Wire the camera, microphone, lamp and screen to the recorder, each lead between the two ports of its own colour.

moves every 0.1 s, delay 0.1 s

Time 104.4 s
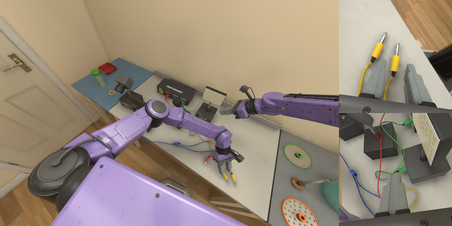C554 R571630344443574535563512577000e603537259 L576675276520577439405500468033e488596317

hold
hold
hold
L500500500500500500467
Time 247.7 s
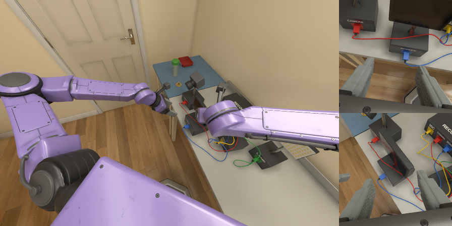C554 R542604323514576564599489491070e610544258 L507631349560577522535500406070e398563312

hold
hold
hold
hold
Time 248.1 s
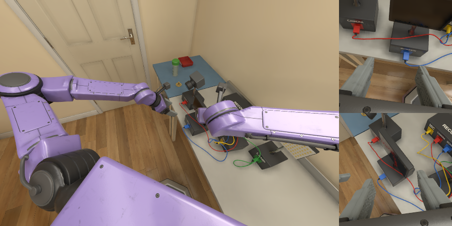C554 R542604323514576563599489491070e610544258 L507631349560577522535500406070e398563312

hold
hold
hold
hold
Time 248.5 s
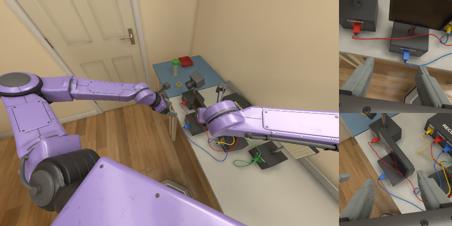C554 R542604323514576563599489491070e610544258 L507631349560577522535500406070e398563312

done
